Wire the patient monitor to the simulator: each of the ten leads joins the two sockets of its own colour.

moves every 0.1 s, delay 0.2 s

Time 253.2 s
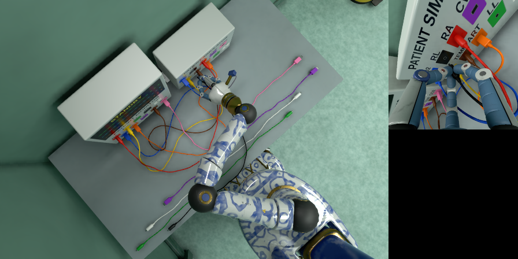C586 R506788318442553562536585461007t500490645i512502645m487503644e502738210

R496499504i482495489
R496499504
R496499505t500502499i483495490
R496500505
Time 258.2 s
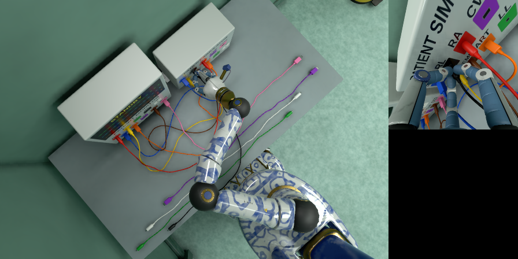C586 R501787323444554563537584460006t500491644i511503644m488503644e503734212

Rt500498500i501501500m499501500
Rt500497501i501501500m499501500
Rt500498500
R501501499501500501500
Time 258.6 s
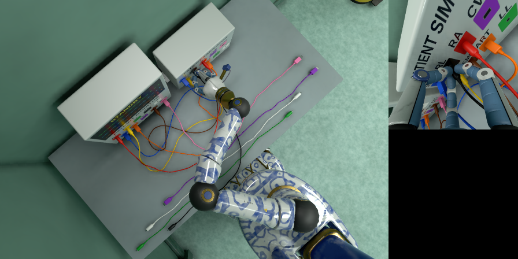C586 R501787324444554563537584460010t500490644i513504645m486504644e503734212

R504501495504501504500
R507502491506501506500
R507505491507502507500
R507508493507502507500t500500502i498503502m502503502e499505498
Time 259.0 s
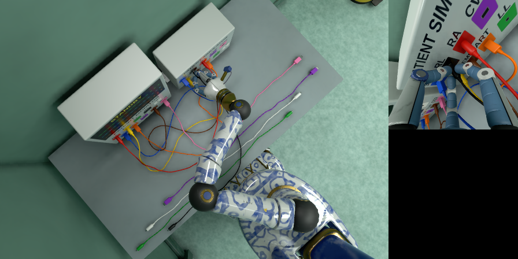C586 R502788322443550565534587463012t500489644i514504645m485504644e503735211

R506509496506502506500e506481510
R504506497505501504500t500501502i497501502m503502502e511464516
R501503498502500502500t500497501i496499501m504499501e511469514
Ri495498500m504498500e507483508
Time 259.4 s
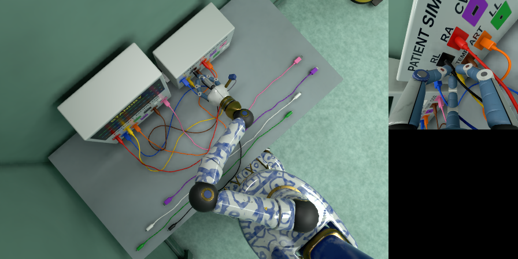C586 R504790320441539571525592470012t500488646i512507646m486507646e503734211

R499500501i495497500m505497500
R499498501500500500500i495497500m505497500
R498496502t500504499i496497498m504498498
R498496502t500513494i485491490m514492490
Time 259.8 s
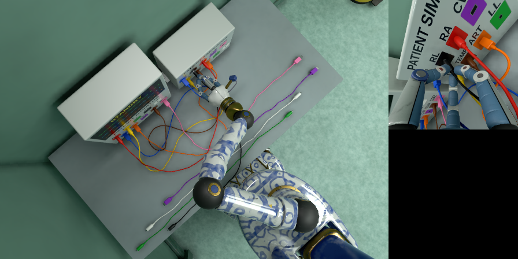C586 R505791320440538571524593471008t500485647i508505648m490506647e506725215

R497497503t500521489i476486481m523487482
R496499504t500522487i473484478m526485479
R495500504
R494501505t500518490
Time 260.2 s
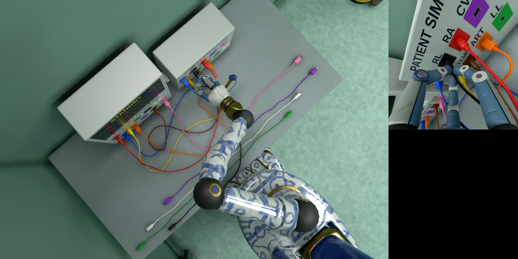C586 R504790320440537571524593471004t500488646i507504647m492505646e506725215

R494501506t500517490
R493501507
R491501508
hold
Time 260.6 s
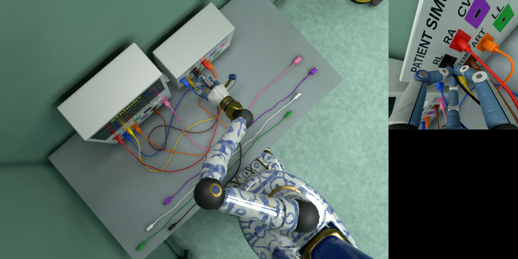C586 R504789321440537571524593472002t500492644i507505647m492506646e507724215

R493502506
hold
hold
R497501503t500515491i476485480m524485481
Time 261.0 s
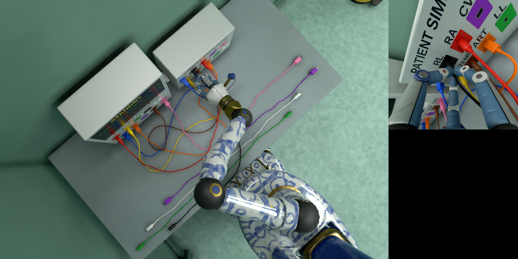C586 R503789321440537571524593471002t500492644i506505647m492506646e507724215

R499499501t500509495i485490488m516490489
R500498500t500495501i502500497m499500498
R500498500t500486502i513507500m489506500
R501497500t500484502i514507500m488506500
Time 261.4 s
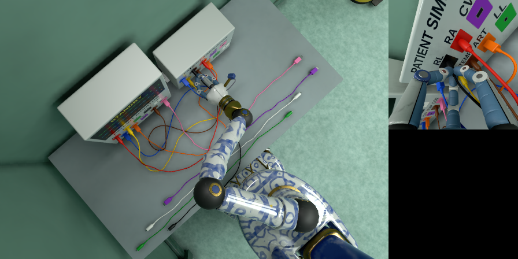C586 R503789321440537571524593471002t500492644i507505646m492506646e507724215

R503497498t500487502i513507501m488506501
R505498495t500496501i505503501m495502501
R508498491i501500501
R513496484500499500500t500502500m501500500e499496493
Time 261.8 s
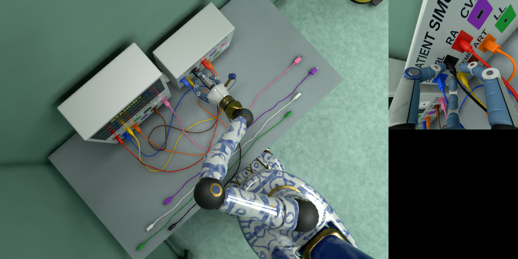C586 R504788320440537571524593471032t500476646i520512646m480512646e507723215

R515494475500498500500e499493489
R510494465499492499500m501500500e500492489
R501497456498486498500e500493490
R492500456498483498500e499496490
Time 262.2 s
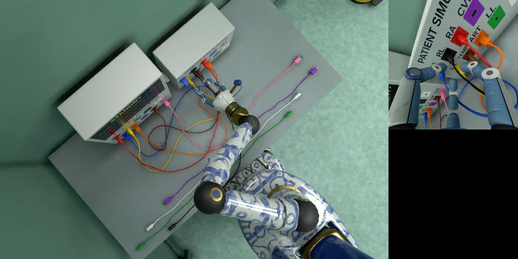C586 R509786312439537570525593472031t500477647i520511647m480512646e507721212

R485503458498481498500e499499493
R482505461499480497500e498502493
R481505462499479497500e498503495
R480505462499479497500e501495496
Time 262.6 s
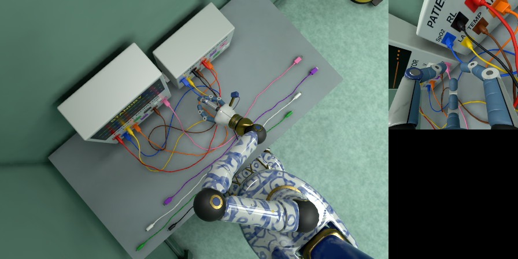C586 R505787294425541552534591477030t500477647i520511647m480512647e507719207

R480505462498480497500e504489497
R481505461498480497500e506484497
R481505458499479497500e506484496
R481505456499479497500e503490490
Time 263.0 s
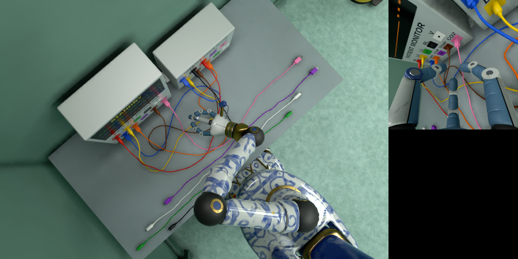C586 R496789277416545529543589486030t500477647i520511647m480512647e507717205

R482505455498480497500e504489489
R484505454499480497500e506487490
R487504454500480497500e504492487
R489505453500480497500e501496483
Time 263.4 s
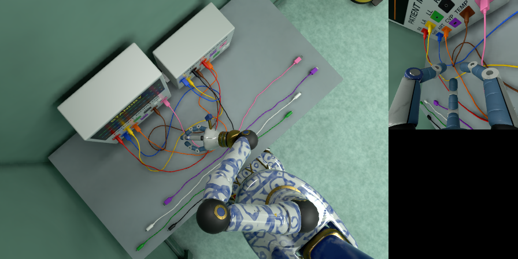C586 R488791258413549504549587498030t500477647i520511647m480512647e509712201

R490505453500480497500e505489487
R492505454501480497500e507488487
R492505454501480497500e504494482
R491505455501481497500e501500478
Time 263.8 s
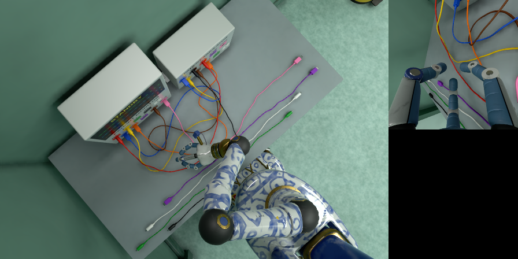C586 R484793238418553480551585513030t500477647i520511647m480512647e511708194

R489506456501481497500e501502477
R488509456501481497500e501504477
R486513456500482498500e499507477
R487517461500487498500e498510480
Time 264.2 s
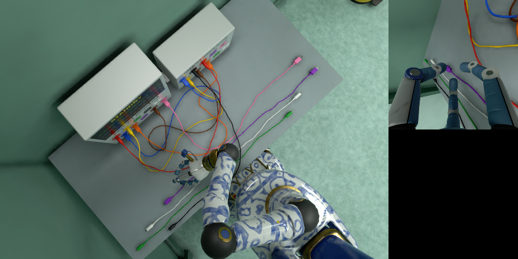C586 R480796218429557459549582529030t500477647i520511647m480512647e512706185

R489518469500492499500e497511483
R492515478500496500500
R495511485500498500500
R498506493
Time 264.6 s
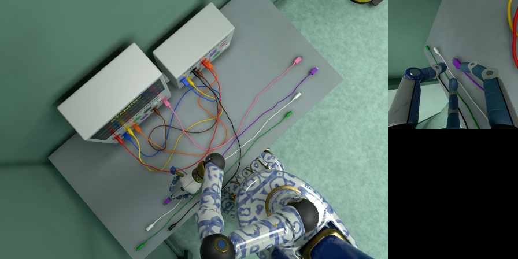C586 R475803203438559448545581537030t500477647i520511647m480512647e511710177

hold
hold
hold
R497502498
R494506496
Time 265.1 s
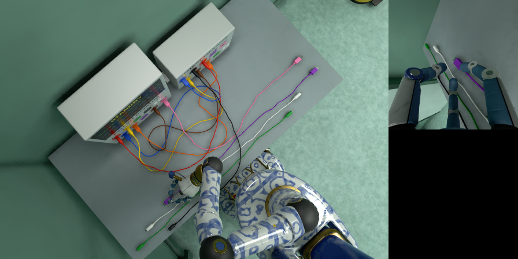C586 R475805200438559447545581538030t500477647i520511647m480512647e511711175

R492510495
R492511495
R493510496
R495510496e497509496
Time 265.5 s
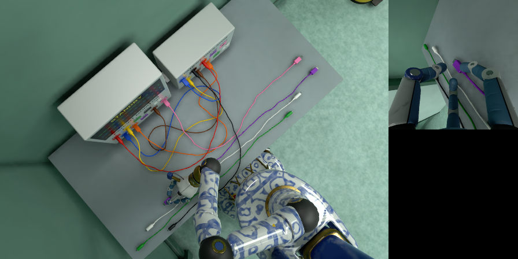C586 R473807199438559447545581538030t500477647i520511647m480512647e510713174

R497508498e497509496
R498506499t500503500i497499500m502499500
R500505500t500508500i492496500m507496500
R500506500i494497499m506496500
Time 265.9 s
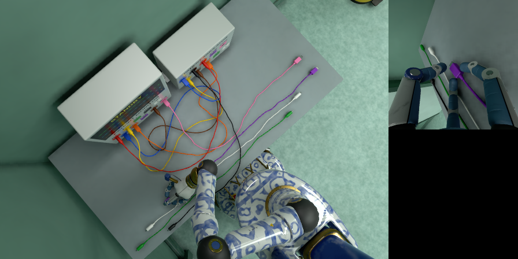C586 R470812197438559447545581538030t500477647i520511647m480512647e509717173

R500505500t500504499i494497498m506498498
R500504500t500507497i490496495m511496495
R499504499t500508496i487495494m513496494
R499503499
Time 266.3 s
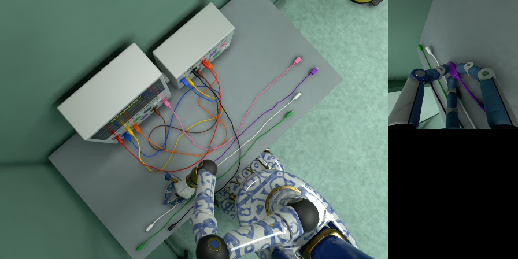C586 R470814197438559447545581538017t500485646i515506646m484506646e508718174

hold
hold
R499496500
R498489502500501500500
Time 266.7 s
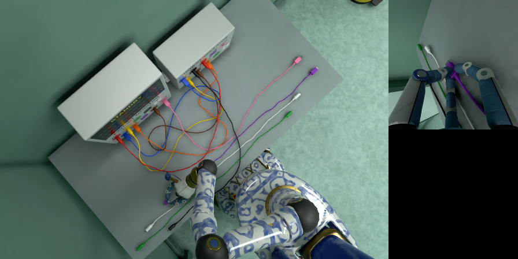C586 R470814197439559447545581538010t500490644i514503645m485502645e508719174

R496478504500502500500
R495468506501502501500e512477495
R494458510501504501500e517470494
R493454516500507500500e521466497
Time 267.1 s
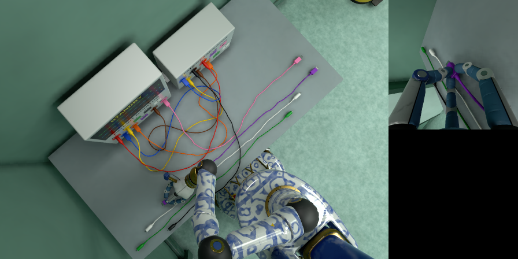C586 R469808198438559449546581537010t500491643i514503645m485503645e510714174

R492462527500512500500e517472502
R492473535500517500500e512481505
R492481539500519501500e507487505
R492483540501520501500e507490504
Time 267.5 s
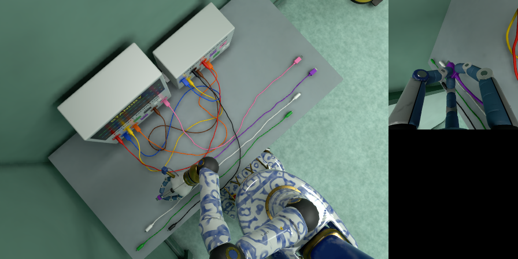C586 R466792207431559458550581532010t500491643i514503645m485503645e517702173

R492485539501519500500e506491502
R492485538501519500500e506493501
R493485539501520500500e505494500
R493486538501520501500e505495498
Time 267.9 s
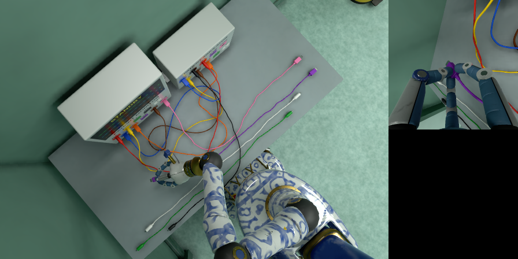C586 R462785224422559478557581517010t500491643i514503645m485503645e520697175

R494489533501520501500e504497495
R496493529501520500500e504499492
R499496525501520500500e503500489
R500499522501520500500e502503487
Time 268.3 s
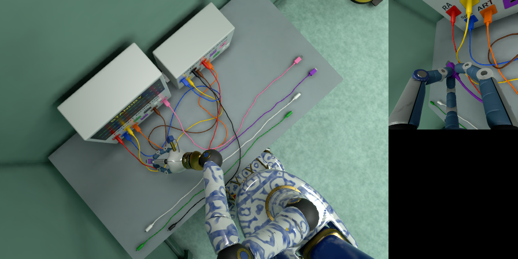C586 R460780240419559502559581501010t500491643i514503645m485503645e522695175

R500500521501520500500e501504487
R499500520501519500500e500505487
R499500521501519500500e500506488
R500501521501520500500e499507489
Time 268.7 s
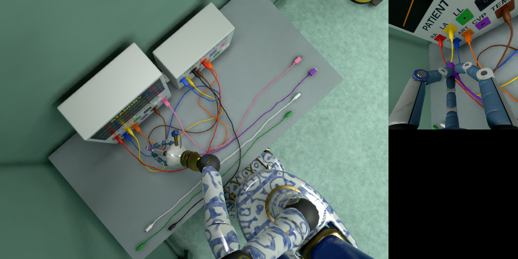C586 R460779251423559525557581485010t500491643i514503645m485503645e523696170

R500501521501520500500e498507491
R499501521500519499500e497508493
R498505522500519499500e494511496
R497511523501518500500e488516499
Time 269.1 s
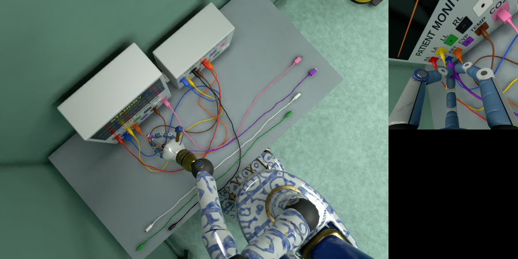C586 R460779260433559545551581471010t500491643i514503645m485503645e522698167

R494527520501513500500e478530501
R491542516501507500500
R490545512
R492538509
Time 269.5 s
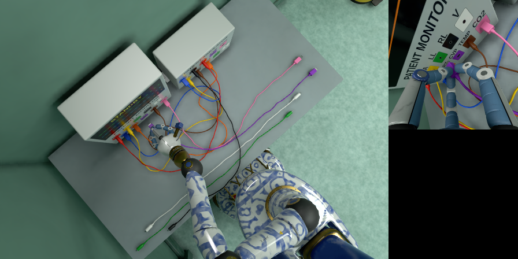C586 R459787270445559559544581461010t500491643i514503645m485503645e517705167

R495528506
R497519504e492522501
R498510502e496514499
Re499505498
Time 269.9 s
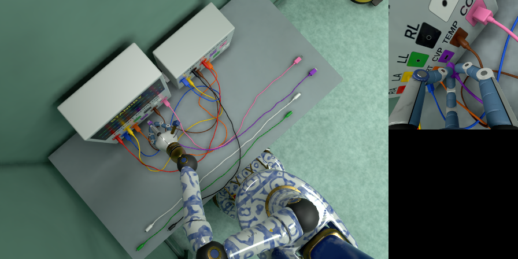C586 R456802273445558560543581461010t500491643i514503645m485503645e508721168

hold
hold
R499499500499502500500t500503499i486497494m514497494e500500499
R498499500498503501500t500509496i480493489m521494489e500501498
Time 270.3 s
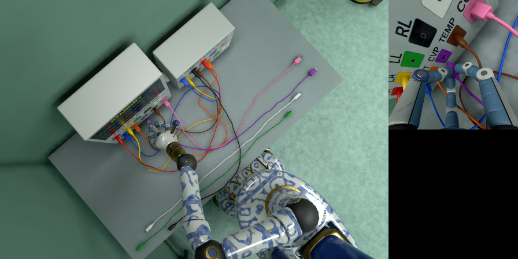C586 R455803274445558560543581461010t500491643i514503645m485503645e507725168

R497499501498503501500t500509495i478492487m522493488
R497499503499503500500e499503502
R497499505
R497500504
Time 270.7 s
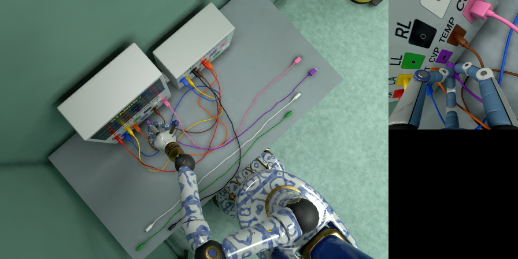C586 R454803274447559561541581457008t500493643i514503645m485503645e507725168

R497500504i478492487
R497500504
R496500505
R496500505
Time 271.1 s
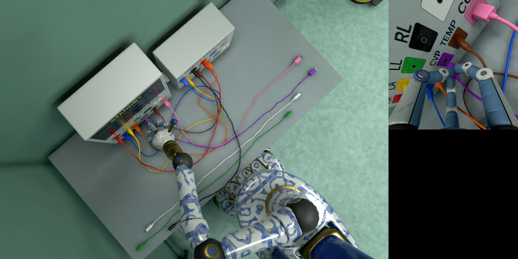C586 R453803276448559562541581457008t500493642i514503645m485503645e507726169

R497500504m522493488
R498499503
R497499504t500506497i477493487
R497500505
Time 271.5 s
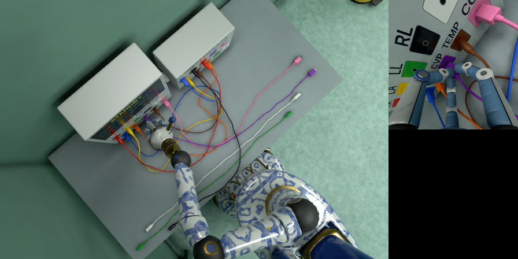C586 R452803278448559562541581457008t500493642i514503645m486503645e506726171

R496501505m523493487
R496501506t500505497m522493487
Ri478492487m522493488
hold
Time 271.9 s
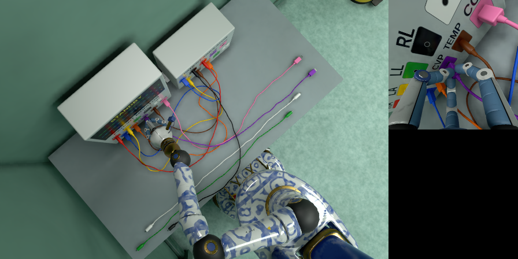C586 R451803278448559561541581457007t500494642i513504645m486503645e506725172

Rt500504498
hold
R497501504499500501500
R497501505497500504500
R498501505497500505500
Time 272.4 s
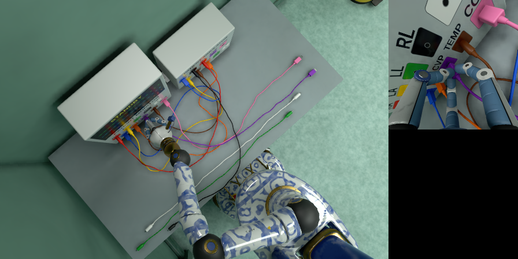C586 R451803278448559561541580457007t500494642i513504645m486504645e506725173

R497501504502498499500
R496501504507498493500
R495500503504504495500t500503498i477492486
R494501503499508501500
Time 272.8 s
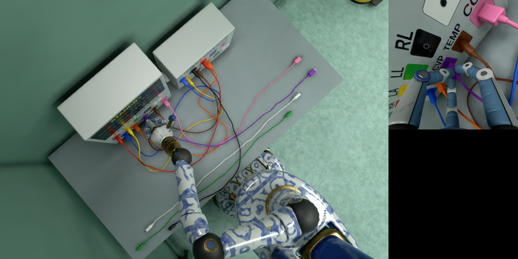C586 R451803279446559560541581457007t500494642i513504645m486504645e506725174

R497500505495501503500
R499500507495492502500m523493487
R499501506501494501500i477493486
R496503503507501500500t500503499
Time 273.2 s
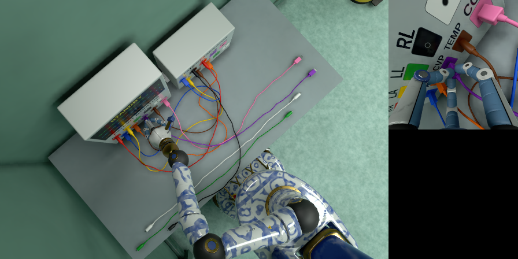C586 R451803278450560562540580455007t500494642i513504645m486504645e506723174

R495502502505504500500
R496501504499502501500
R497500505
R497500505499500500500
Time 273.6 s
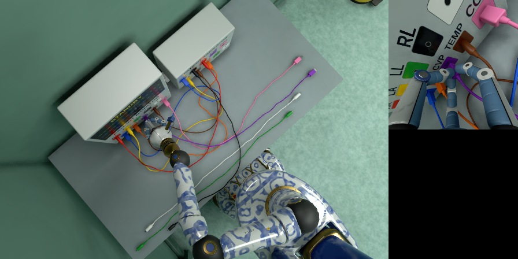C586 R451803279448558563540581458007t500494642i514504645m486504645e506727172

hold
Rt500502499i476493486
R496501504500500501500
R497501504497500503500
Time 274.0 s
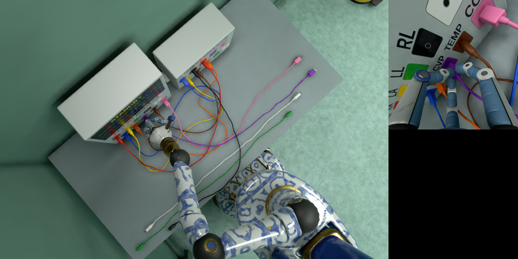C586 R451803279448559561541581457007t500495642i514504645m486505645e506725174

R497501505496500505500
R496501505501498499500
R495501504507498493500
R494501503505503495500
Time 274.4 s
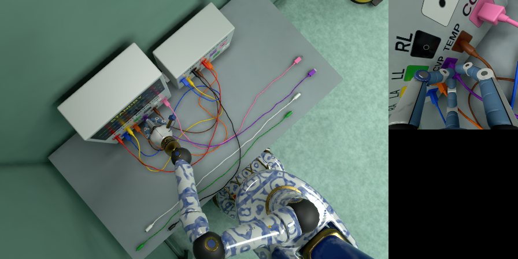C586 R451803279445559559538581454007t500495642i514504645m486505645e506724175

R494501503499508502500
R496500505495501504500
R498500507495492502500t500501500
R498502506501494500500i476493486
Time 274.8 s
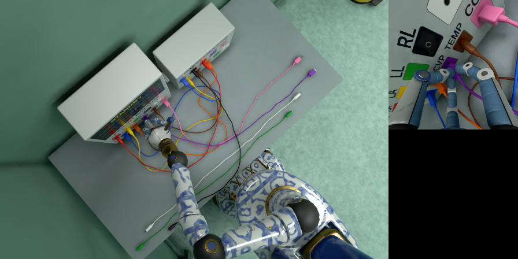C586 R450803278450559563539580455007t500495642i513505645m486505645e506724173

R496503503507501500500
R494503503505503500500t500506496i479491488m521491488
R495500505499502501500
hold
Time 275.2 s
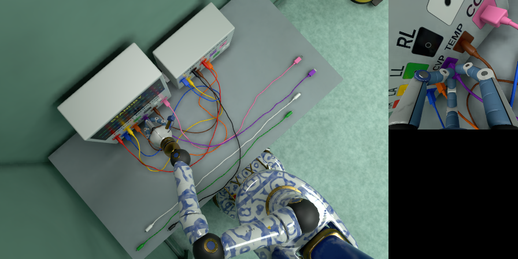C586 R451803279447559561541581458007t500494642i513505645m486505645e506725173

hold
R496501504500500500500t500504498
hold
hold
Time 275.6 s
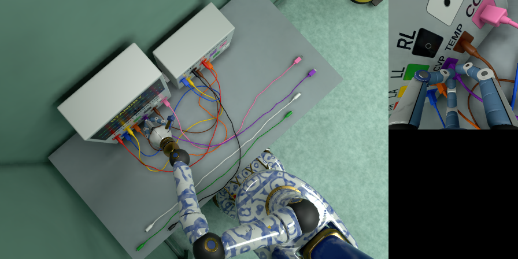C586 R450803279448559562540581457007t500496641i513505645m485504645e506724174

R496501504500500501500
R496501505498500503500
R496501505496500505500
R496501505501498499500
R496502504506497493500
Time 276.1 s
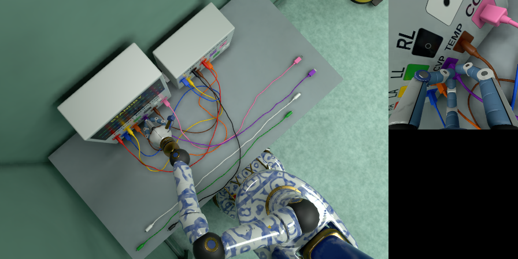C586 R450803279447559561539581456007t500495641i513505645m485504645e506724175

R494501503504503496500
R493501503499508502500m522492488
R496500505495502503500
R499500508495492502500
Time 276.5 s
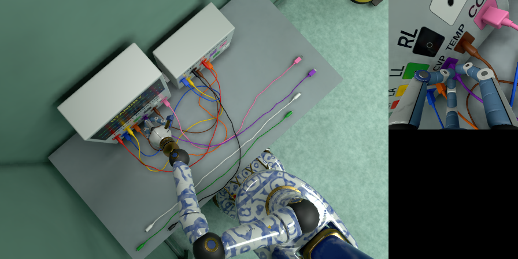C586 R450803279449559562543580458007t500496641i513505645m485504645e506724174

R498502506502494501500
R495504503508501500500
R494503502505503500500m521492488
R495500504499501500500
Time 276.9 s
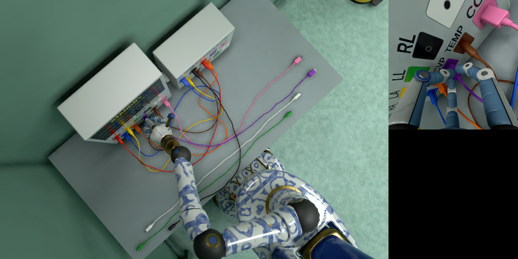C586 R450802279446560559541580456006t500496641i513505645m486504645e506722176

R496500505497500501500
hold
R497501503
R497501503500500500500
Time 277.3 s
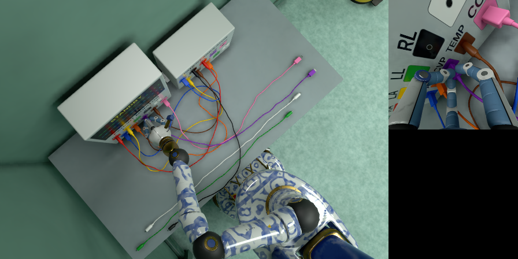C586 R450803279448559562540581457006t500496641i513505645m485504645e506724175

hold
hold
R496501504
R496501505t500503498i484493492m517494492
R497500504t500501500i494497498m506498498
